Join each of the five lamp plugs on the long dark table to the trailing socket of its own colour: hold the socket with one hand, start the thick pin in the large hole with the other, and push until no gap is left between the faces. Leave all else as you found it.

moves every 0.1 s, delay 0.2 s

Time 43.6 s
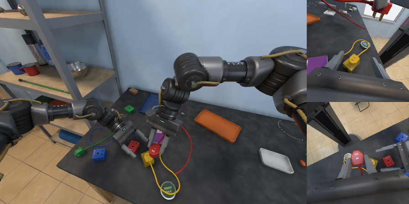C540 R501602307472586458416500555037e583534321 L487629323575545451445499416081e388570317

L501500499 B533501544
B522501530
B510500514
R503498496 L502498497
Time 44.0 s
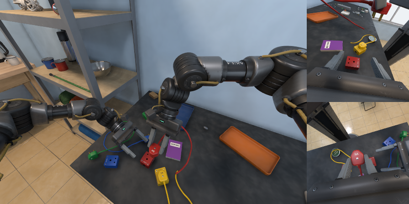C540 R501602306472586457416500555037e582534320 L486629323575545451445499416081e388570316

hold
hold
hold
hold
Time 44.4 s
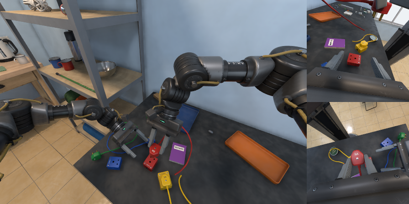C540 R502601307472586458416500555037e583534322 L487629323574545451445500416081e387570318

R499500500
hold
hold
hold
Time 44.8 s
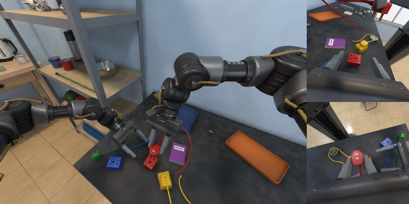C540 R502601307472586458416500555037e583534321 L487629323575545451445499416081e388570317

hold
hold
hold
hold
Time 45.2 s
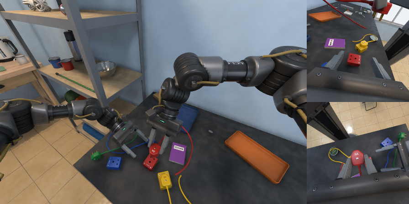C540 R502601307472586458416500555037e583534321 L487629323574545451445500416081e388570317

hold
hold
hold
hold
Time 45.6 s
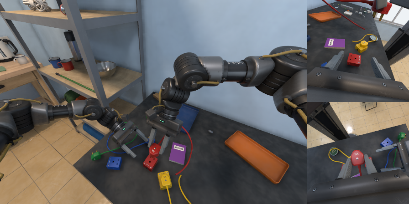C540 R502601307472586458416500555037e583534321 L487629323574545451445500416081e388570317

hold
hold
hold
R500507506 L498509502
R501515513 L496519504
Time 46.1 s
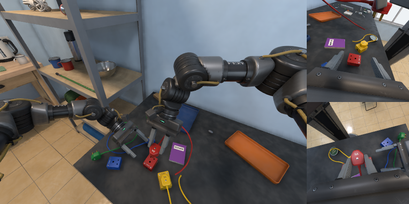C540 R502601307472586458416500555037e583534321 L487629323574545451445500416081e388570317

R501521519 L494530505501500500500
R501523521 L493533507
R500517515 L495525504
R500508507 L497512502
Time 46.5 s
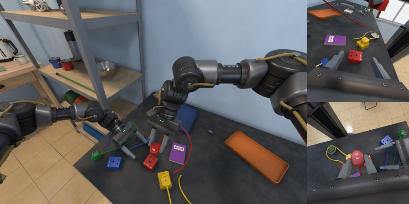C540 R502606311472586457416500555037e581537322 L485636324575545451445500416081e389573318

L499503500
R501499499501500500500
hold
hold
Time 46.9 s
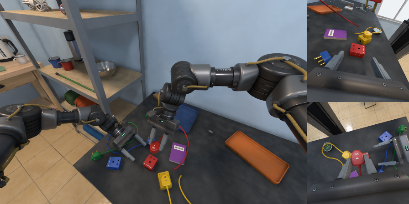C540 R502611315472586458416500555037e580539323 L484643326575545451445500416081e391576318

hold
L500500500
hold
hold
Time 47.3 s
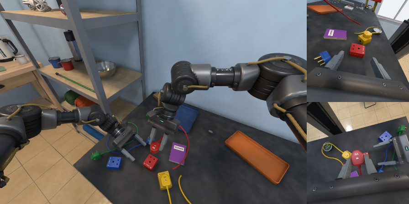C540 R502611315472586458416499555037e580538323 L484643326575546451445500416081e391576318

R500500500
hold
hold
hold
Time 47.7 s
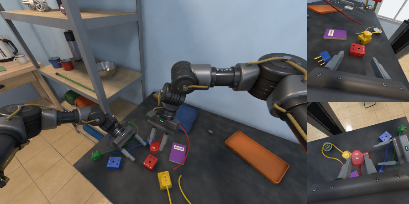C540 R502611315472586458416499555037e580538323 L484643326575546451445500416081e391576318

hold
hold
hold
hold
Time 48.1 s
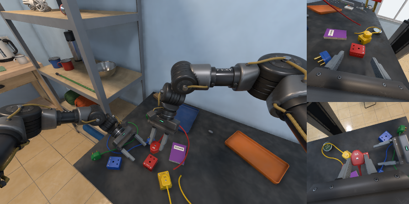C540 R502611315472586458416499555037e580539323 L484643326575546451445500416081e391576318

hold
R500502502 L505504497
R501505504 L510510493
R502510507 L517517489
R503514510 L521520487
R504516511500500499500 L521520488
R504516512 L516515490500500500460
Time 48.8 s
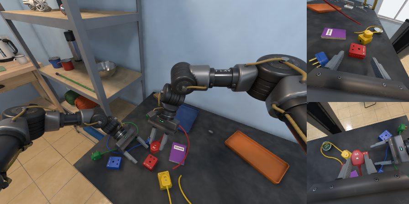C540 R502613317472586458416499555037e580540323 L487646323574546451445500416081e393579318

R504516512 L509509493500500500460
R503517511 L504504497500500500460
R501518509 L501502499500500500460
R499520506 L500501500500500500490
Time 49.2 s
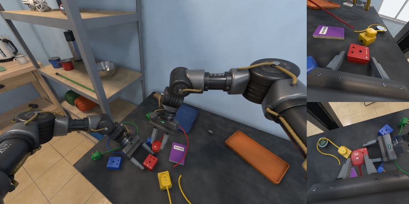C540 R504619321473586458416500555037e578543324 L494653319574545451445500417069e398584318

R493524500 L500501500500500500490
R487528494 L500501500500500500490
R485528491
R487523492
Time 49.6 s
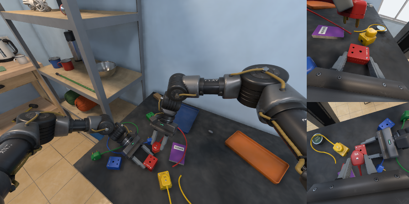C540 R503628324473586458416500555037e575548325 L494653319574545451445500417059e398585318

R492514495
R496506497
R499502499
hold
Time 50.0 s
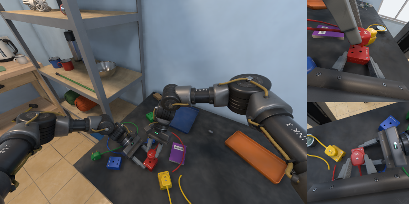C540 R498637321473587458416500555037e571555325 L494653319574545451445500417059e398585318

hold
hold
R501504500499500500500
R501509500
R501512500499500500500
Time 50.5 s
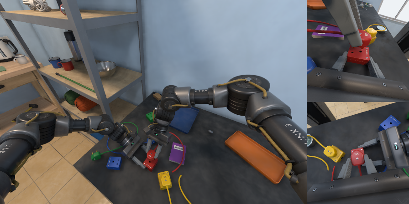C540 R498638320473587458416500555037e571555325 L494653319574545451445500417059e398585319

R500512500
R500508500
hold
hold
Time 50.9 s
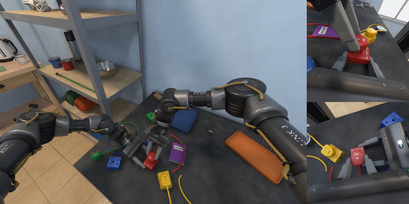C540 R498642320473586457416501555037e570558325 L494653319574545451445500417059e398585318

R500505500
R500509500
R500513501501501499500
R500515500502501499500
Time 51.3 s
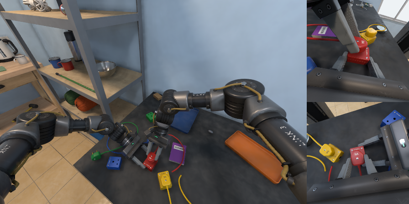C540 R498644321473586457416501554037e570559325 L494653319574545451445500417059e398585319

R500518501
R500519501502501498500
R500517501
R501517501502501498500
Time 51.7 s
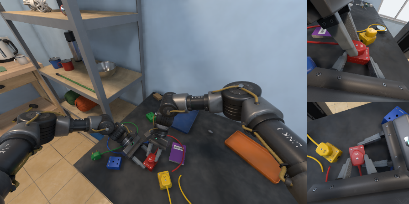C540 R498647321473586457416501554037e569561326 L494653320574545451445500417059e398585319

hold
hold
hold
R500511501501501499500 L500502500500500500500
R500506500 L500503500
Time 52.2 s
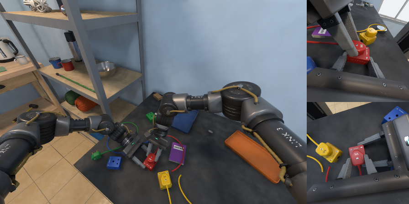C540 R498647321473586457416501554037e568561326 L494653320574546451445500417059e398585320

R500501500500500500500 L500504500
R500498500 L500504500501500501500
R500497500
hold
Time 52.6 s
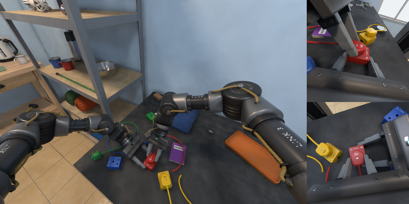C540 R498646321473586457416501554037e569560325 L494653319574545451445500417059e398585319

hold
R500498500 L500503500500499501500
R500500500500500500516 L500501500500499500521
hold
hold
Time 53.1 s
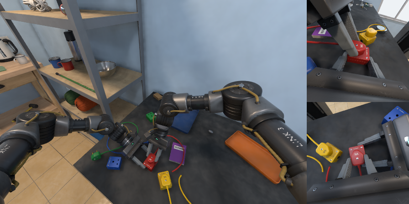C540 R498646320473586457416501554037e569560325 L494653319574545451445500417059e398585318

hold
R500499501 L499499500
R502494504 L495495503
R505486507 L488489507
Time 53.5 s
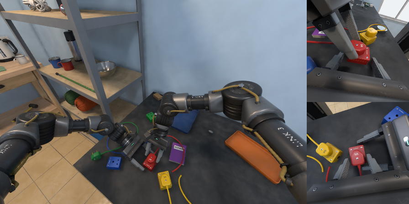C540 R498646320473587458416501554053e569560325 L494653319575545451445500416080e398585318

R510475512501503499500 L479480513499499503500
R515469516502509498517 L472474515496497507474
R523473519505522495500 L466474513490490516500
R530482518508534492500 L464479508484483525500
